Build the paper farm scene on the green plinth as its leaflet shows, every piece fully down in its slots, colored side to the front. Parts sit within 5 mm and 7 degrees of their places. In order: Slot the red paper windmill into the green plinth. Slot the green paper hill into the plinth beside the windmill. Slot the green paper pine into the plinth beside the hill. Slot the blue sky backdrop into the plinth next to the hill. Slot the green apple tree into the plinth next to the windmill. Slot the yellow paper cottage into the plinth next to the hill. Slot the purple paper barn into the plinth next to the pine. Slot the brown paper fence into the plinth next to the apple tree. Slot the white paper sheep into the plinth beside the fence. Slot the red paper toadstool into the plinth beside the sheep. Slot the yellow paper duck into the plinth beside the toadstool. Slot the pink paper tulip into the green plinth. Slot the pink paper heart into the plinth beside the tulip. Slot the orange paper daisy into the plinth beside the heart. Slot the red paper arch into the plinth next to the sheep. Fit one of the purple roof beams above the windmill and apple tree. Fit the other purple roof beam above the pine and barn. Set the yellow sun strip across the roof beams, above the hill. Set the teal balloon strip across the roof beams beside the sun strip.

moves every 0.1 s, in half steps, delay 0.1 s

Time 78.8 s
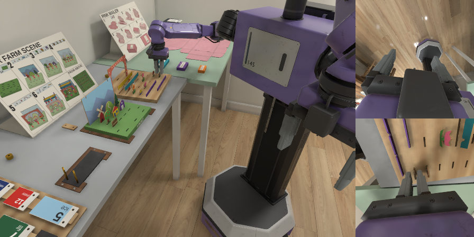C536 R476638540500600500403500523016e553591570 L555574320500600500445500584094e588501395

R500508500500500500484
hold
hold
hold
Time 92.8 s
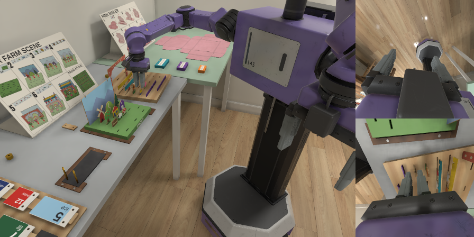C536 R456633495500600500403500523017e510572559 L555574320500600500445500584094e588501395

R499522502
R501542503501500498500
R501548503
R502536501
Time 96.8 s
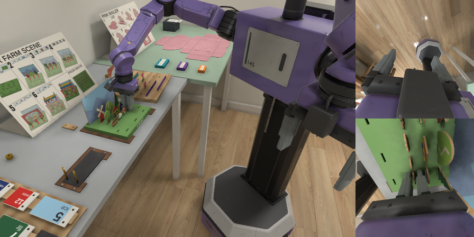C536 R447641461499600500406500534016e487549526 L555574320500600500445500584094e588501395

R500482500
R501466503
R501444517
R506432544
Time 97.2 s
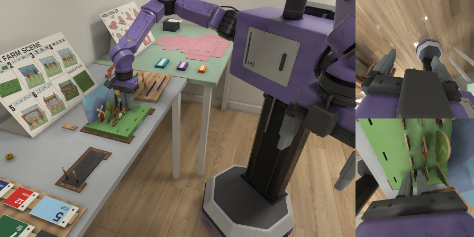C536 R447636462499600500406500534016e488548528 L555574320500600500445500584094e588501395

R509438582500496500500
R515456619501494498500
R517476641501492498500
R519488650501492498500
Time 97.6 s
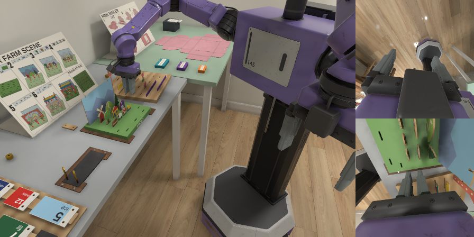C536 R449628476499600499405499532016e494547539 L555574320500600500445500584094e588501395

R521496646501492498500e591660616
R521500643501492498500e598680590
R522500644501492498500e599666560
R520500652504494498500
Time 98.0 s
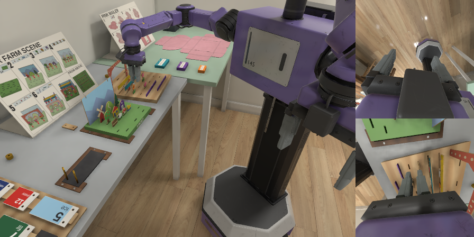C536 R452626502499600498403500526016e513576561 L555574320500600500445500584094e588501395

R520498645
R518502628504496498500
R513510594
R508516561503498499500
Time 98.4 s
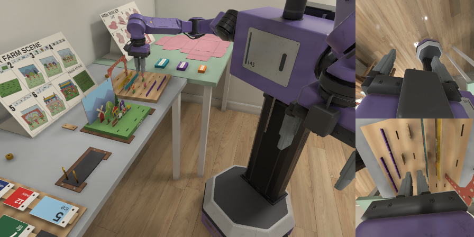C536 R455626522500600498403500524016e524586565 L555574320500600500445500584094e588501395

R503516530
R502510513
hold
hold
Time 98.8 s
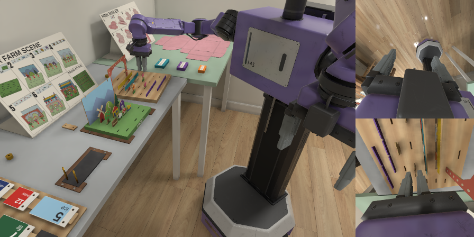C536 R455628528500600499403500523016e529587567 L555574320500600500445500584094e588501395

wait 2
R497522501
R497542501
R497548501
R500536500
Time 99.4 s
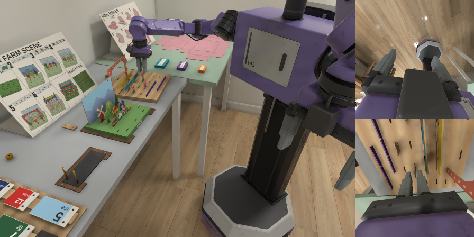C536 R455632528500600500403500523016e529589566 L555574320500600500445500584094e588501395

R500518500
R500508500502500501484
hold
R500500500
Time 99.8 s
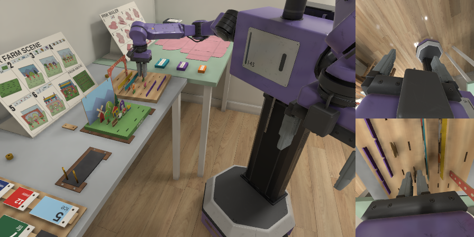C536 R455636528500600500403500523002e529589566 L555574320500600500445500584094e588501395

hold
R500498500
R500482500
R500464496
R499446471
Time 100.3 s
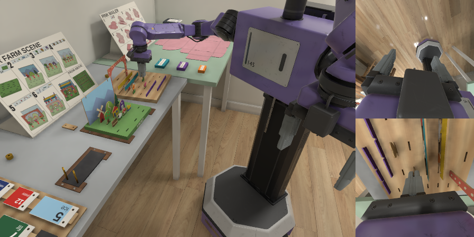C536 R455635528500600500403500523003e529589566 L555574320500600500445500584094e588501395

R497444440500502500500
R495456396
R496476364498504499500
R493490346
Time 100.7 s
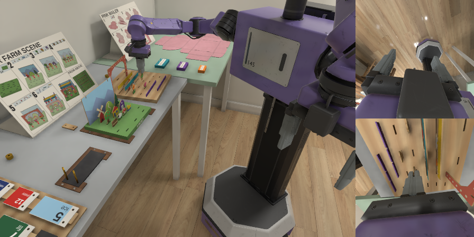C536 R454626517500600501403500524003e520582564 L555574320500600500445500584094e588501395

R494496340497506501500
R493498342497506501500e400338430
R495498343497508501500e403336402
R496500336497508501500
